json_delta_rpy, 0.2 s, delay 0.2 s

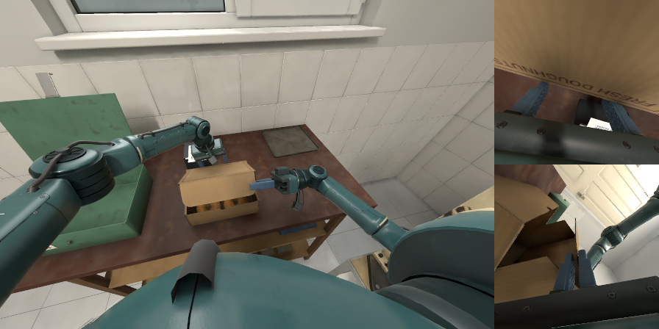R 407 -105 156, 3 100 4, -81 0 58, 8. L 614 5 71, 18 -13 -98, 1 99 -13, 85. Base. Head -13 45. Camera 108 -18 556, 69 -16 -71, -22 -97 0

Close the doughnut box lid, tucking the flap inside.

{"right": {"position": {"x": -4.6, "y": -0.5, "z": 5.2}, "rotation": {"roll": 0.0, "pitch": 4.9, "yaw": 0.0}, "grip": 0.36}}
